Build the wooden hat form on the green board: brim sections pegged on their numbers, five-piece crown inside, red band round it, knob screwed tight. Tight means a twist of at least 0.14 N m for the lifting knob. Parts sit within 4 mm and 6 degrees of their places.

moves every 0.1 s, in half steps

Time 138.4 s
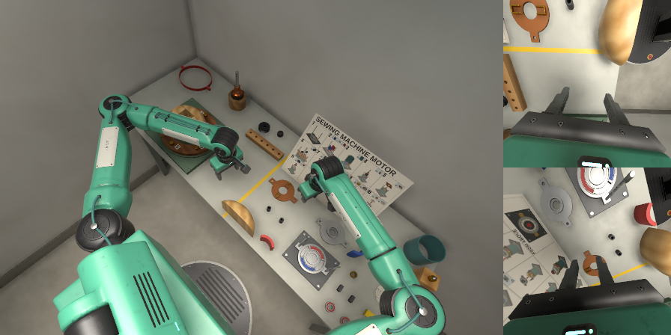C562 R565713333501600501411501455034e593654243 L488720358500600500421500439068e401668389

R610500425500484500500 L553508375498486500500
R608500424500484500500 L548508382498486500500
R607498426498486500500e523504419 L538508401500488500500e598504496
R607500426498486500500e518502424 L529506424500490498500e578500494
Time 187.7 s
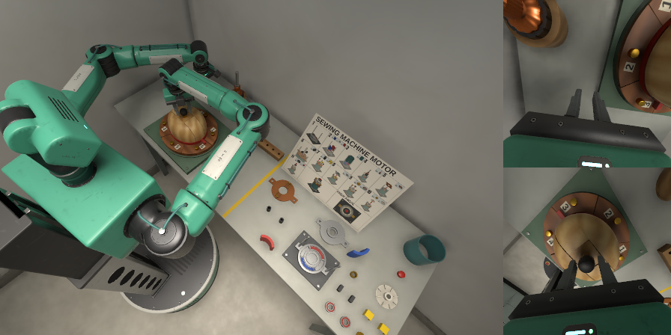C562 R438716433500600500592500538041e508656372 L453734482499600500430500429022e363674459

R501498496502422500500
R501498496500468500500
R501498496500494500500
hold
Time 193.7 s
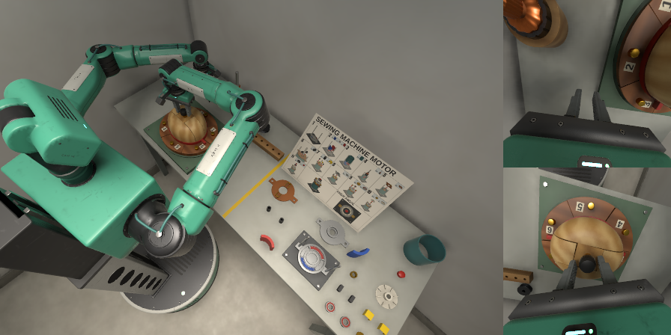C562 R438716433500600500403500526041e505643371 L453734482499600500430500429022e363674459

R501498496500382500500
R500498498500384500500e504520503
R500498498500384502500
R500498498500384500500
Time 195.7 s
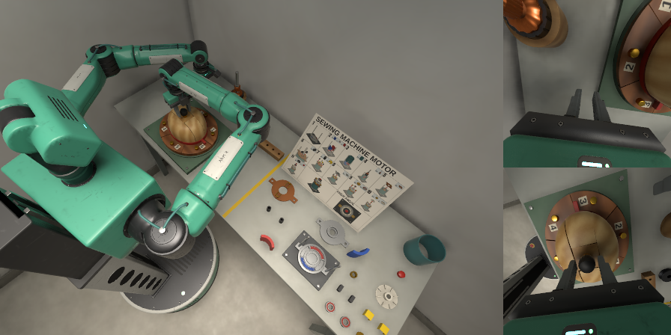C562 R438716433500600500574500567041e508658372 L453734482499600500430500429022e363674459

hold
hold
R500498498
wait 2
R503498496
hold
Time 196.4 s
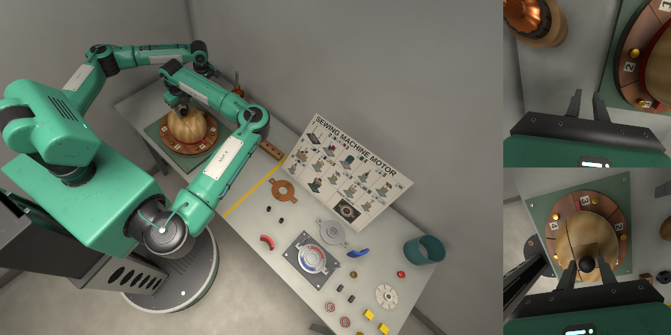C562 R438716433500600500574500568041e508658372 L453734482499600500430500429022e363674459

hold
hold
R500500498500498500487
hold
hold
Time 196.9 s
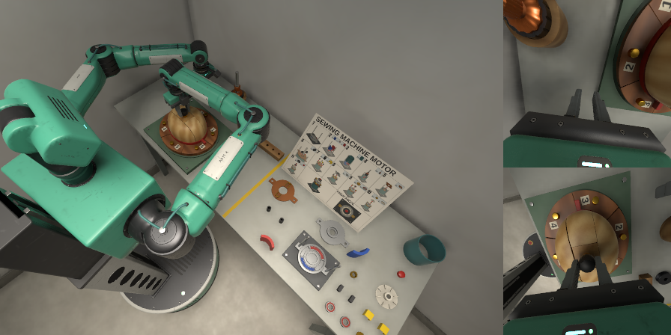C562 R438716433500600500573500568031e508658372 L453734482499600500430500429022e363674459

hold
R501498496502512500500
R501500496500552500497e500494500
R500502498500594500500
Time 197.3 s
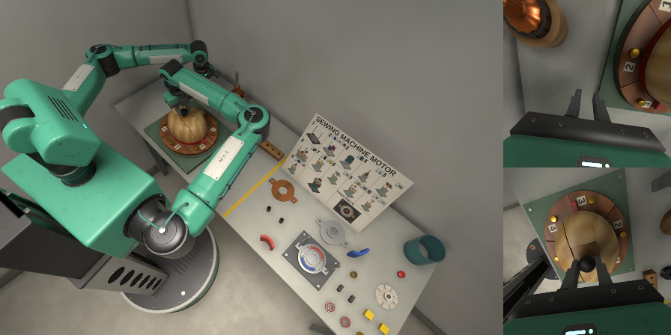C562 R438716433500600500583500556031e509658372 L453734482499600500430500429022e363674459

R500502498500612500500
R502502498500616500500
R502502498500616500500
R502502498500616500500
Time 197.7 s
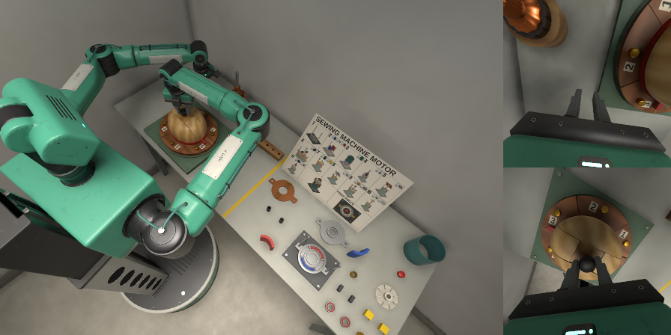C562 R438716433500600500597500475031e508656372 L453734482499600500430500429022e363674459

R503502496500616500500e498492500
R503502496500616500500
R503502496498616500500
R502502498498618500500
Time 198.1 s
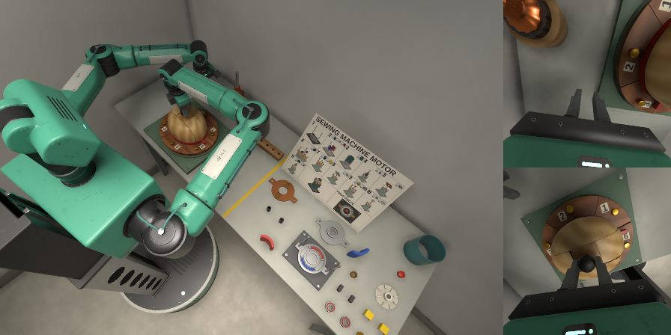C562 R438716433500600500546500411030e508654372 L453734482499600500430500429022e363674459

R502502498500618500500
R503502496500616498500e496484499
R503502496500616498500
R503502496500616500500
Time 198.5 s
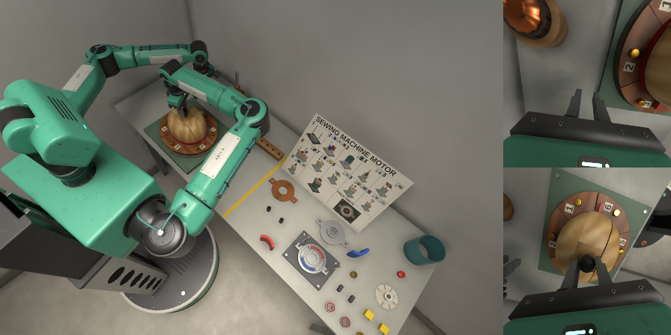C562 R438716433500600500462500407030e507650372 L453734482499600500430500429022e363674459

R503502496500616500500
R503502496500616500500
R501504496500616500500
R501504496500616500500
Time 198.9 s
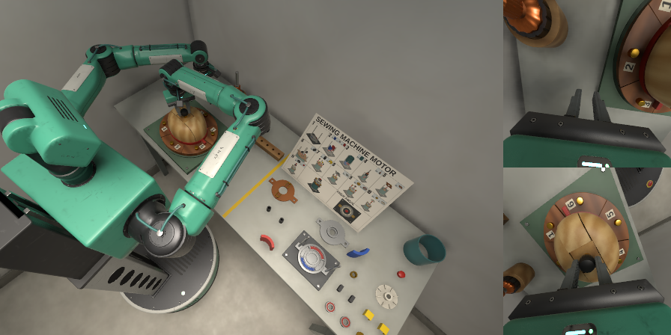C562 R438716433500600501405500468030e507647371 L453734482499600500430500429022e363674459

R501504496498616500500e492480501
R501504496498616500500
R501504496500616498500
R501504494500616498500
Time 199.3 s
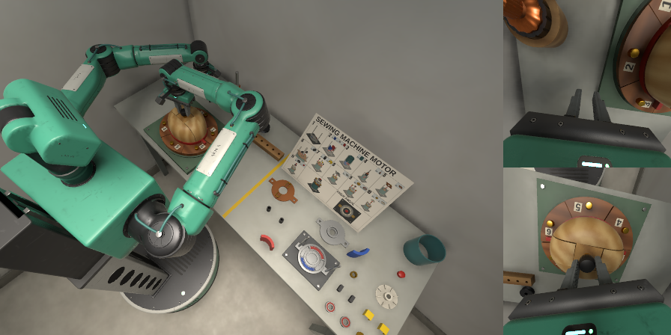C562 R438716433500600501413500550030e505642371 L453734482499600500430500429022e363674459

R501504494498616500500
R501504494498616500500
R501504494498618500500
R501504494498616500500
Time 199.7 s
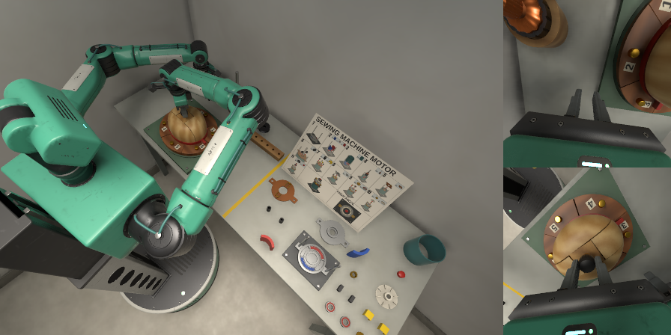C562 R438716433500600500481499598030e504638371 L453734482499600500430500429022e363674459

R501504496498616500500
R501504496498606498500
R501504496498564498500
R501504496500522500500
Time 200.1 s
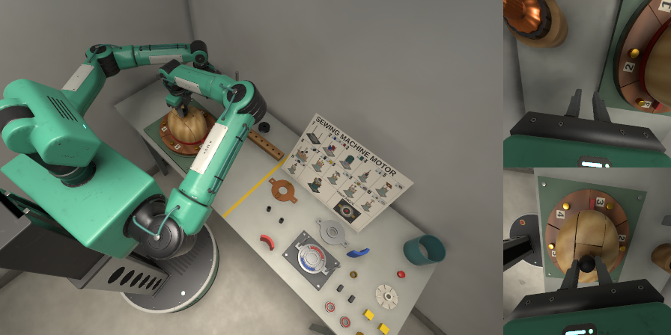C562 R438716433500600500549499587030e501633370 L453734482499600500430500429022e363674459

hold
hold
R500498498500500500500
hold
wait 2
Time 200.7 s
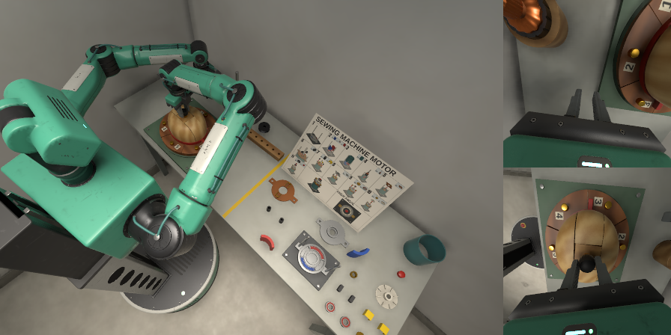C562 R438716433500600500551500586030e501633370 L453734482499600500430500429022e363674459

R501498496500500500510
hold
hold
R500498498
R500498498500494500500
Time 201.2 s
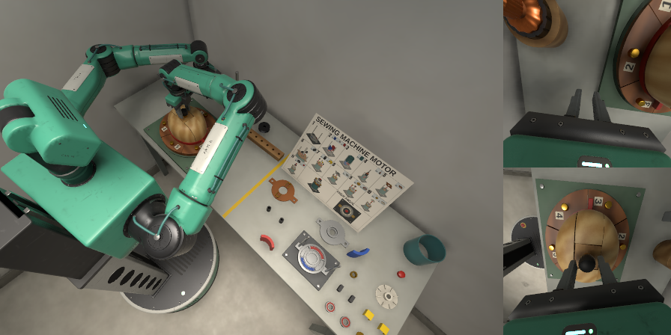C562 R438716433500600500551500586040e501633370 L453734482499600500430500429022e363674459

R501498496500460500500
R499500496500422500500
R501500496500404500500
R500498498500400500500
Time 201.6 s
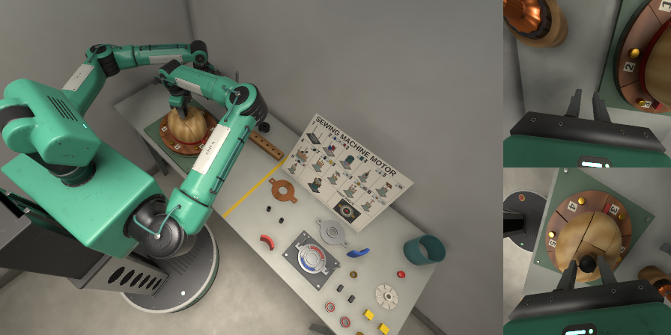C562 R438716433500600500506500600040e503636371 L453734482499600500430500429022e363674459

R500498498500398500500
R500498498502398500500
R501498496502398502500
R501498496500400500500
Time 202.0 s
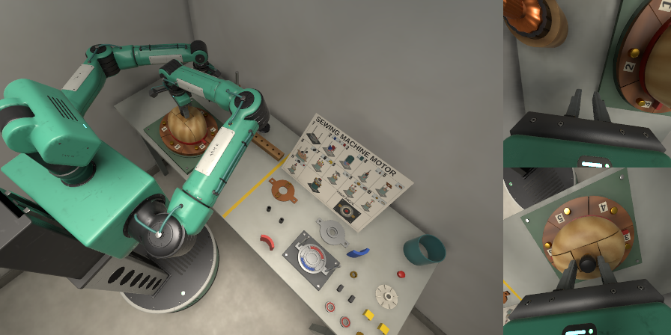C562 R438716433500600500436500577040e505641371 L453734482499600500430500429022e363674459

R500498498500400500500
R500498498500404500500
R500498498502436500500
R501500496502474500500
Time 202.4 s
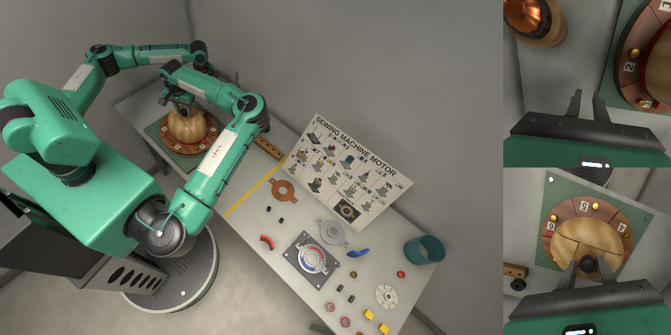C562 R438716433500600500403500524040e506645371 L453734482499600500430500429022e363674459

hold
hold
R500498498500500500460
hold
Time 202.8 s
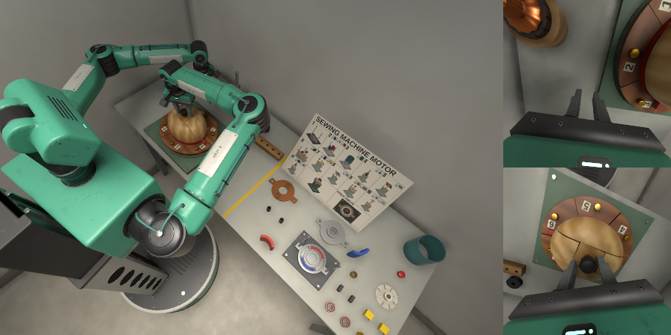C562 R438716433500600500402500522039e506645371 L453734482499600500430500429022e363674459

hold
hold
R501498496500504500500
R501500496500528500500
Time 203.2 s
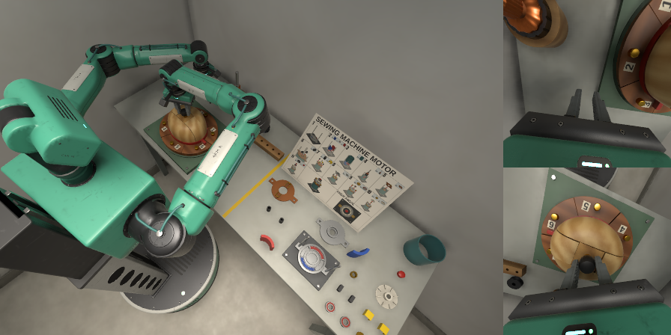C562 R438716433500600500403500525031e506645371 L453734482499600500430500429022e363674459

R501502496500554500500
R501502496500570500500
R500502498500572500500e492484501
R502502498500572500500
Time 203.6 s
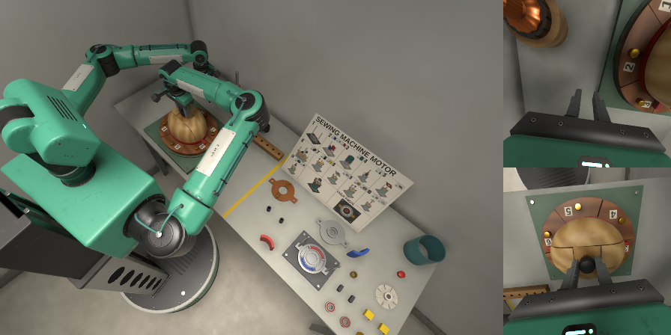C562 R438716433500600500427500568031e505642371 L453734482499600500430500429022e363674459

R502502498500572500500
R503502496500574500500
R503502496500572500500
R503502496500554500500
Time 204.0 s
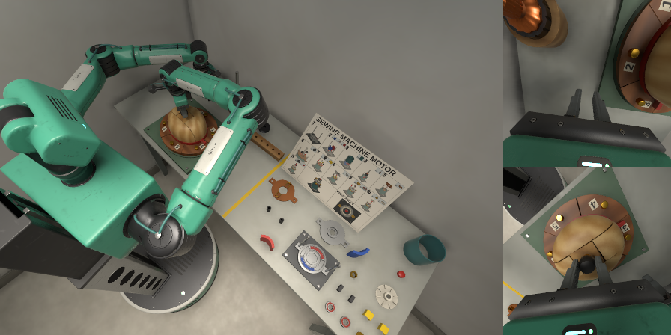C562 R438716433500600500470500595031e504639371 L453734482499600500430500429022e363674459

R501502496500534500500
R501502496500526500500
R503502496500524500500
R503502496500518500500
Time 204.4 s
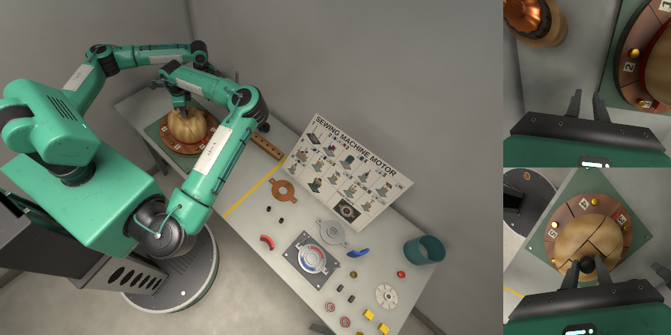C562 R438716433500600501488499599031e504638371 L453734482499600500430500429022e363674459

R501502496500512500500
R501502496498510500500
R500498498500500500500
hold
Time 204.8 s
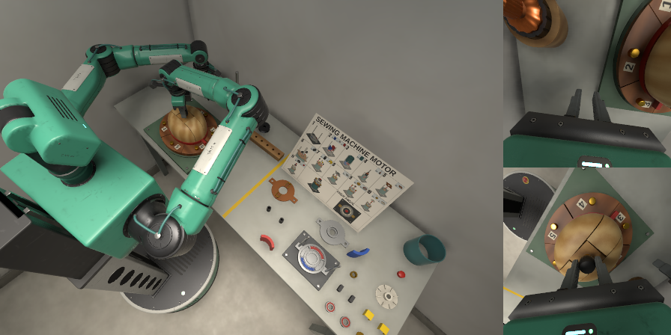C562 R438716433500600500491500600031e503637371 L453734482499600500430500429022e363674459

hold
hold
hold
R501498496502494500500
R501498496502490500500
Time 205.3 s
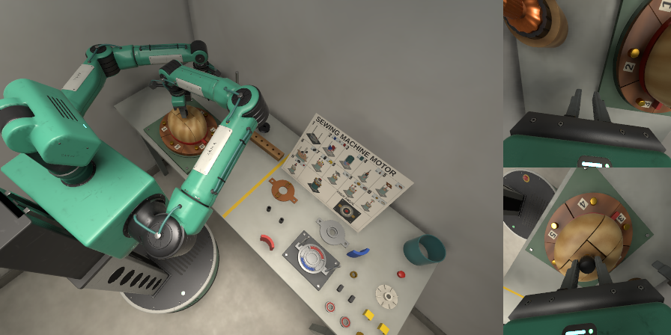C562 R438716433500600501488499599031e504637371 L453734482499600500430500429022e363674459

hold
R500498498500498500500
hold
hold
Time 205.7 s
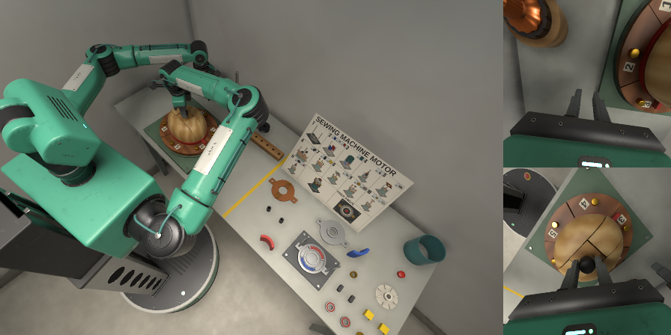C562 R438716433500600500487499599031e504638371 L453734482499600500430500429022e363674459

R500498498500500500527
hold
hold
hold
R501496496
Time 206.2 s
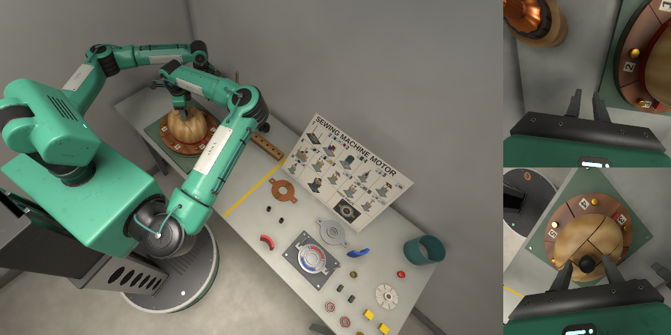C562 R438716433500600500487500599058e504638371 L453734482499600500430500429022e363674459

R501488496
R501478494
R503462484
R505450468
